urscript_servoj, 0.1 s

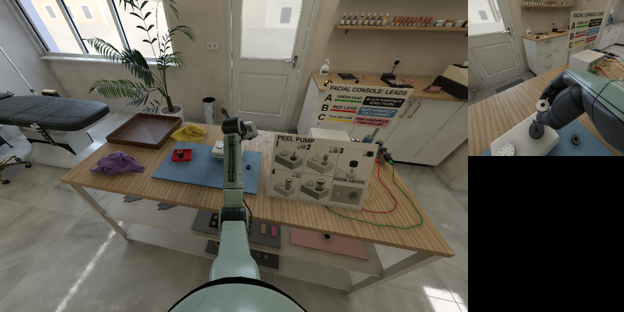R joints -3 44 87 -20 -84 71, 865 -3 176, 54 28 -79, 47 -88 0, 25, tips 20 32 149, 31 76 151, 8 76 150, -14 51 68. Torso joints 553. Camera 114 4 691, 75 3 -66, 4 -100 0
servoj([-0.0562, 0.7618, 1.5265, -0.3529, -1.4603, 1.2458])
rq_move(199)
set_thumb([0.020, 0.032, 0.149])
set_index([0.031, 0.076, 0.151])
set_middle([0.008, 0.076, 0.150])
set_ring([-0.014, 0.051, 0.068])
set_torso([0.553])

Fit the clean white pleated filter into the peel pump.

servoj([-0.0513, 0.7794, 1.5257, -0.2447, -1.4482, 1.1488])
rq_move(232)
set_thumb([0.021, 0.045, 0.146])
set_index([0.029, 0.069, 0.148])
set_middle([0.008, 0.071, 0.148])
set_ring([-0.014, 0.051, 0.067])
